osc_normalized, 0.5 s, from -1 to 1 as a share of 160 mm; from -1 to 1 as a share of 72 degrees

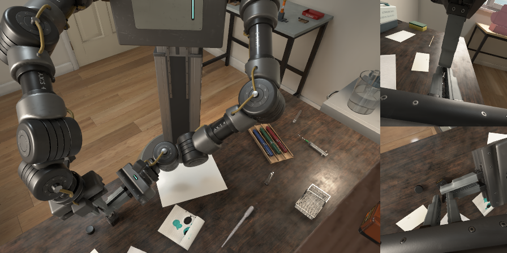R 631 -130 104, -19 18 -97, -56 79 25, 13. L 619 -119 77, 68 -69 -26, -71 -70 0, 7. Base. Camera 924 124 707, -70 -5 -71, -7 100 0

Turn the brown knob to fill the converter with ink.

[-0.001, -0.004, -0.001, 0.150, -0.144, 0.760, 0.77, 0.000, 0.000, 0.000, 0.000, 0.000, 0.000, 1.00, 0.000, 0.000, 0.000]
